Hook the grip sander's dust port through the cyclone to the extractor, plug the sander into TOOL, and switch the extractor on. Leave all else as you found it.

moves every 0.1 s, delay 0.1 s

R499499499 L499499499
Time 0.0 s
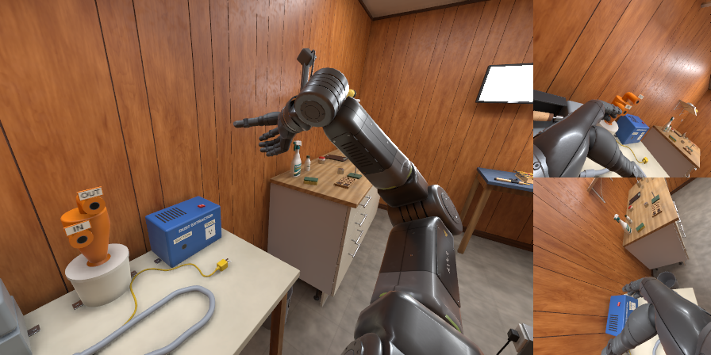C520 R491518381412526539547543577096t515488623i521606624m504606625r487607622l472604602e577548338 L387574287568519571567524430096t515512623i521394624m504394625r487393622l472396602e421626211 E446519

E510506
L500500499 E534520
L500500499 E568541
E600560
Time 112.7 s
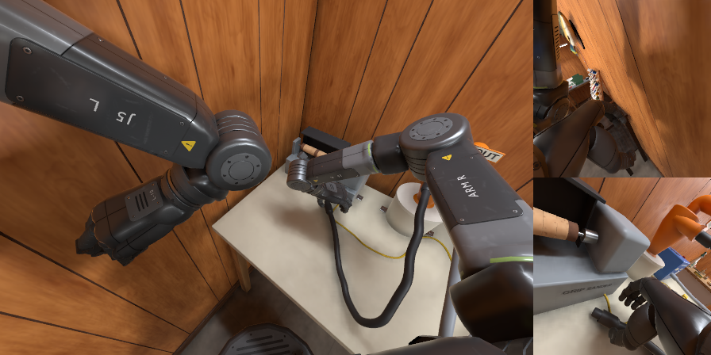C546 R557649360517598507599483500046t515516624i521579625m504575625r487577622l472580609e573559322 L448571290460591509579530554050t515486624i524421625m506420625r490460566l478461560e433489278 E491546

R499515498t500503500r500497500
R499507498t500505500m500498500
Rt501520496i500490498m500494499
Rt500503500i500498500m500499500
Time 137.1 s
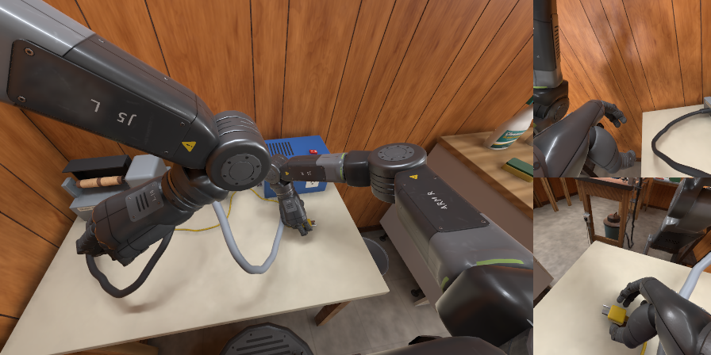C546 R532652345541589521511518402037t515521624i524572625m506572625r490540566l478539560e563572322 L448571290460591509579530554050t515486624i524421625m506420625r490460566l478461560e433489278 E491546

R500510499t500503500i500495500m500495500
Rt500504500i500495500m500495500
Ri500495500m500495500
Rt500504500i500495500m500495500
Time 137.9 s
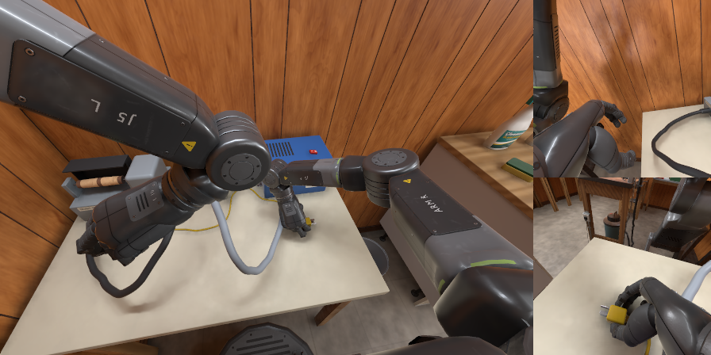C546 R532655345541589521511518402026t515523624i524562626m506566625r490540566l478539560e562574322 L448571290460591509579530554050t515486624i524421625m506420625r490460566l478461560e433489278 E491546

Rt504537486i497484493m499482492
Rt504537485i498483493r500500497
Rm499483492r500500497l501501497
hold
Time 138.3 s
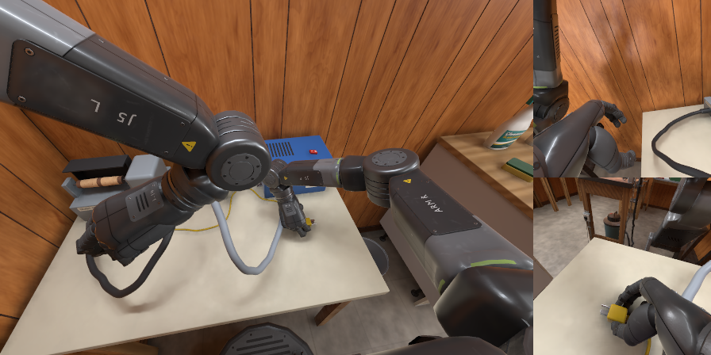C546 R532655345541589522511518402022t515526624i524563625m506565625r490540563l479539556e562574322 L448571290460591509579530554050t515486624i524421625m506420625r490460566l478461560e433489278 E491546

R500493500i497482494m499482493r500500497
R501484501t503529490i497485495m499485494r500500497l500500498
R504481503503496501500t503530490m499484494l500500498
R507485504507491503500t503527491i498485495m499485494r500501497l500500498
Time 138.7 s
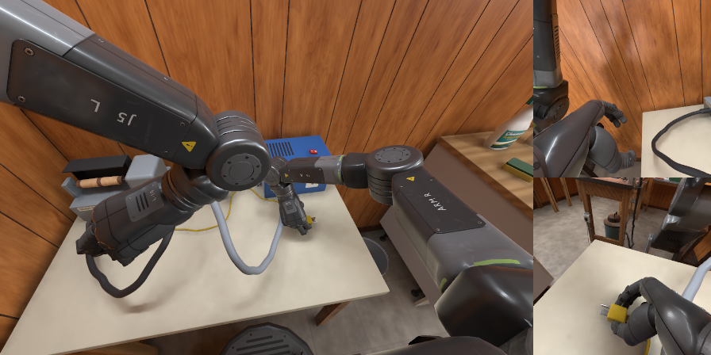C546 R533650346540588524513520403023t515526624i524563626m507565625r490540559l479540553e564570322 L448571290460591509579530554050t515486624i524421625m506420625r490460566l478461560e433489278 E491546

R509490505509487505500l500501498
R509492506508485508500t503529490m499484494
R509494506507484510500t502528491m499485494r499501499
R509495506505484511500l500501499
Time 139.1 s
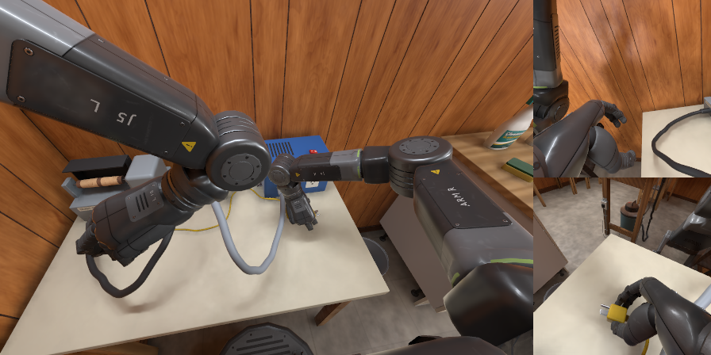C546 R536647349527588539528531409023t515526624i524563626m507565626r490541557l479541552e572566322 L448571290460591509579530554050t515486624i524421625m506420625r490460566l478461560e433489278 E491546

R508496505504485512500r500501499
R507495505503486514500r500502499
R507495504503486515500
R507496504502487515500
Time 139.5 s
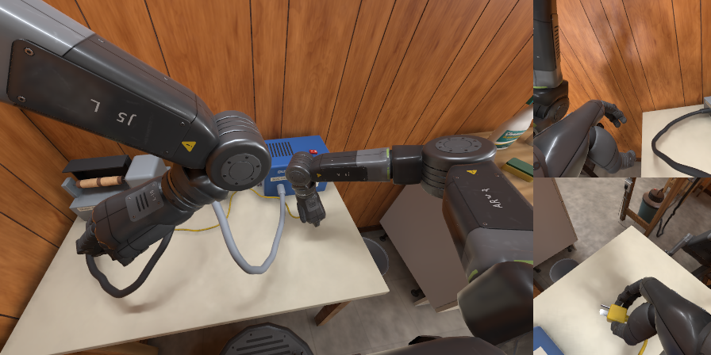C546 R538646352498588548540545420023t515526624i524562625m506564626r490543556l478542551e588563317 L448571290460591509579530554050t515486624i524421625m506420625r490460566l478461560e433489278 E491546

R507496503502487515500
R507496503502488516500
R507496503502488516500
R507496503501489516500
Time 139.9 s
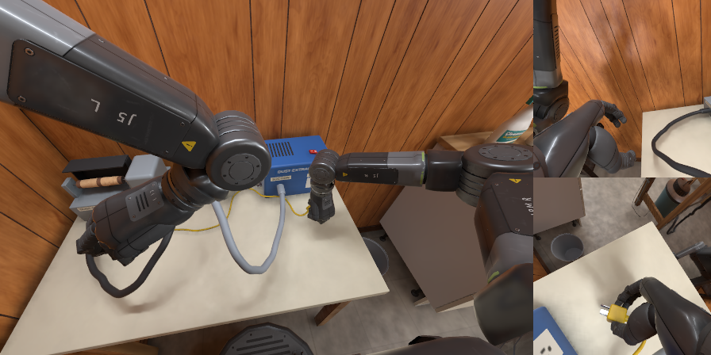C546 R540644354470583547542556429023t515526624i524562625m506565626r490543556l478542551e600562309 L448571290460591509579530554050t515486624i524421625m506420625r490460566l478461560e433489278 E491546

R506495502501489517500
R506495502502490518500
R507495503503491518500
R507496503503491518500
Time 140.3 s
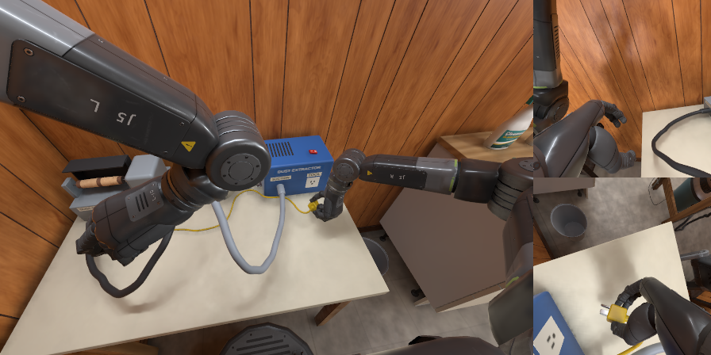C546 R542643355444571543536568436023t515526624i524562625m506565626r490543556l478542551e610563301 L448571290460591509579530554050t515486624i524421625m506420625r490460566l478461560e433489278 E491546

R507496503503491518500
R506496503504492518500
R506496504506493518500
R506497505508495518500
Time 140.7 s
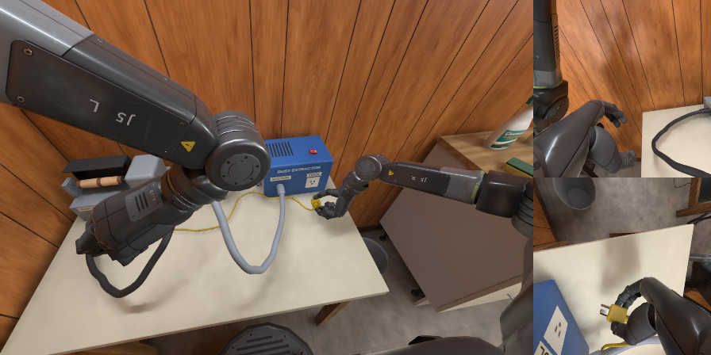C546 R544641357423551538524579444023t515526625i524562625m506565626r490543556l478542551e616566294 L448571290460591509579530554050t515486624i524421625m506420625r490460566l478461560e432489278 E491546

R507498505511496517500t503531489i497485495m499484493
R506499505513497515500t504535487i497483494m499482492
R506500505516497512500t504538484i496481493m499480491
R505502504518498510500
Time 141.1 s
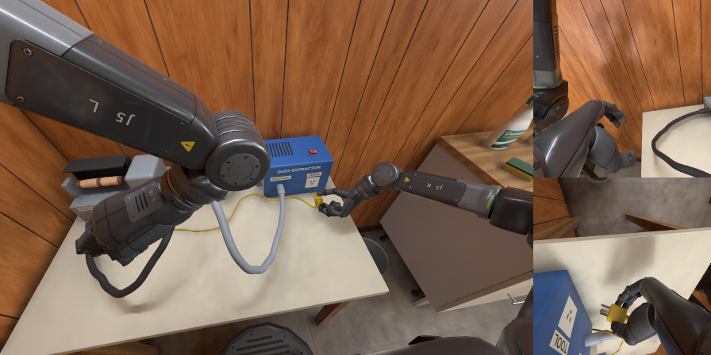C546 R546640359413526541508591460022t515526624i524563626m506564626r490543556l478542551e620570287 L448571290460591509579530554050t515486624i524421625m506420625r490460566l478461560e432489278 E491546

R505503502519498508500
R504504499519497507500i498480492
R503504499517494507500
R501506501514491508500
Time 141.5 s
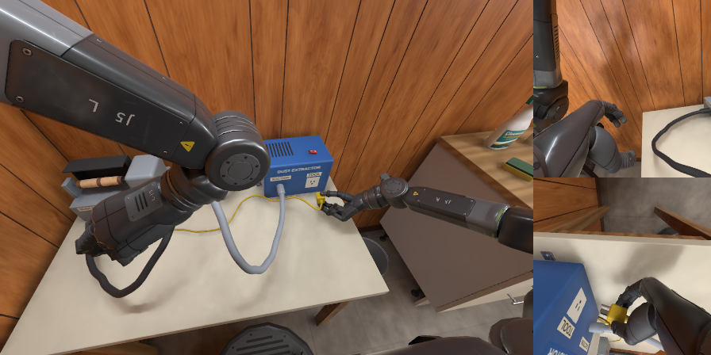C546 R548641360409505541499599485022t515526624i524563626m506564626r490543556l478542551e622575282 L448571290460591509579530554050t515486624i524421625m506420625r490460566l478461560e432489278 E491546

R498507506510488510500
R497506512505487511500
R496504516502490509500
R495503517500495505500e480512519
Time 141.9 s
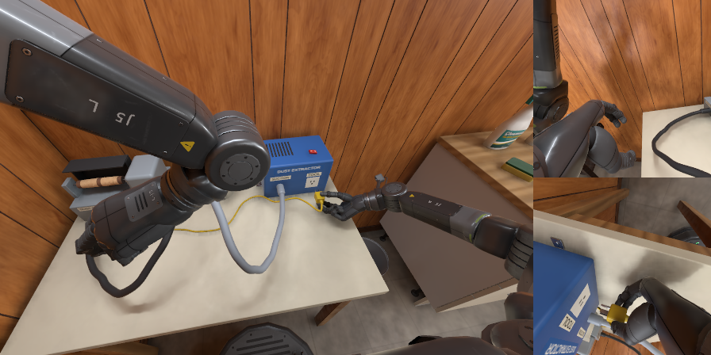C546 R548643364404488525486599493022t515526624i524563626m506564626r490543556l478542551e614585286 L448571290460591509579530554050t515486624i524421625m506420625r490460566l478461560e432489278 E491546

R496501513
hold
hold
hold
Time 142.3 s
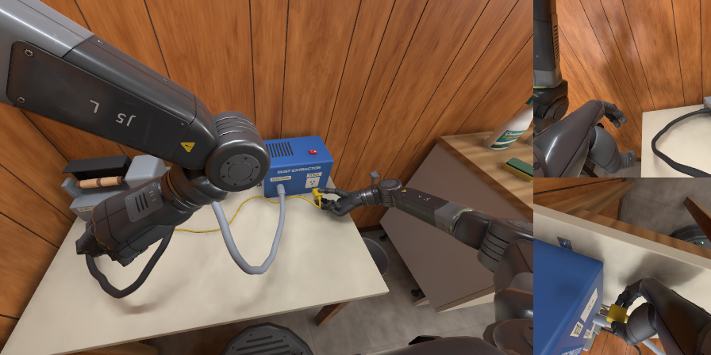C546 R547644367404487524485599492022t515526624i524563626m506564626r490543556l478542551e611587289 L448571290460591509579530554050t515486624i524421625m506420625r490460566l478461560e432489278 E491546

R499499503500501499500
R498498508501502498500
R497498510501503498500
R497498508500503498500
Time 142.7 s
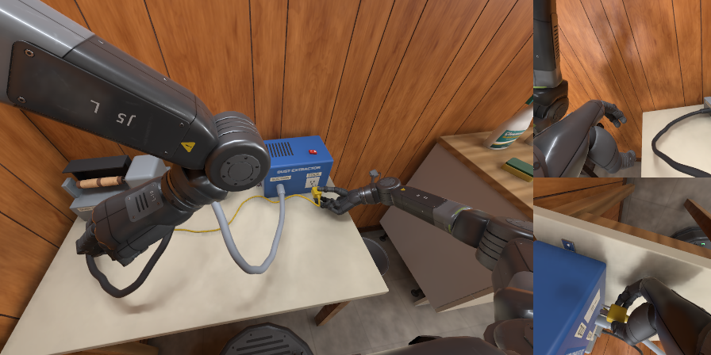C546 R547644370404489526487599494022t515526624i524563626m506564626r490543556l478542551e610587290 L448571290460591509579530554050t515486624i524421625m506420625r490460566l478461560e432489278 E491546

R498499506
R498498506
R498499506
R498498505
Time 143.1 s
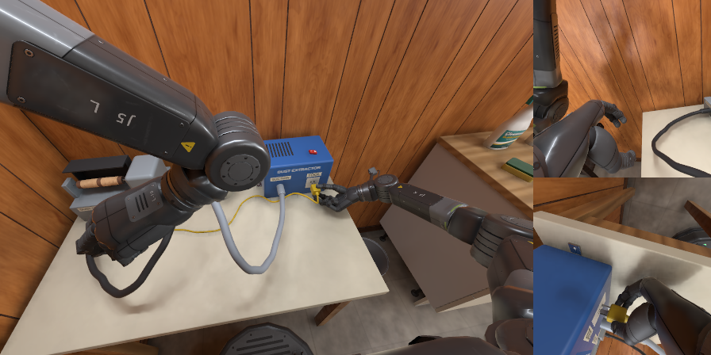C546 R546644373404490528488599493022t515526624i524563626m506564626r490543556l478542551e609587292 L448571290460591509579530554050t515486624i524421625m506420625r490460566l478461560e432489278 E491546

R499498503
hold
hold
R499499500
Rt505543480i496478491m499477489
